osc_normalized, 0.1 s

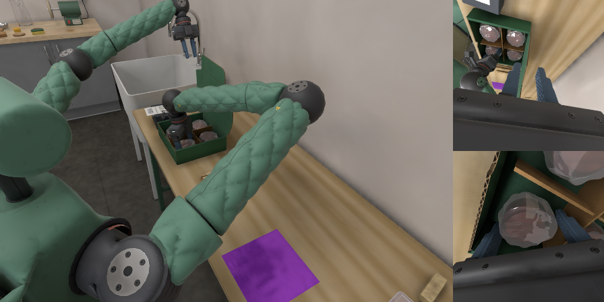R 654 27 37, 2 -18 -98, 99 11 0, 88. L 946 162 315, -25 -38 -89, 80 -60 3, 26. Base. Camera -87 -479 702, 73 32 -61, 42 -91 3

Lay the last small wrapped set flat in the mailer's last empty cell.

[-0.004, 0.013, 0.074, 0.000, 0.000, 0.000, -0.76, -0.023, -0.040, -0.063, 0.000, 0.000, 0.000, 0.52, 0.000, 0.000, 0.000]
